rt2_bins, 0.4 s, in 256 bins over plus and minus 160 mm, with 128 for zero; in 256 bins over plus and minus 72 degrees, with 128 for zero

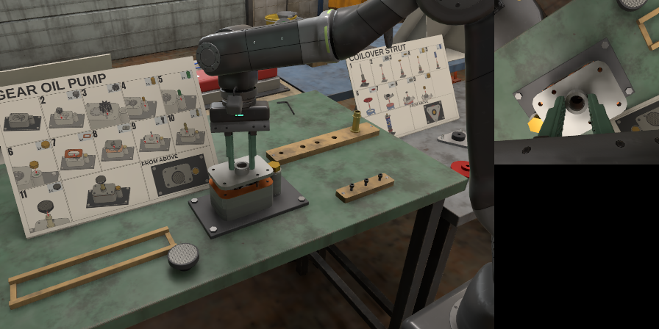R 499 267 957, -13 7 -99, 47 88 0, 29. Camera -122 593 1401, 74 -40 -54, -49 -87 -3

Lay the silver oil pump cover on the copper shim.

0 129 128 117 128 128 128 211
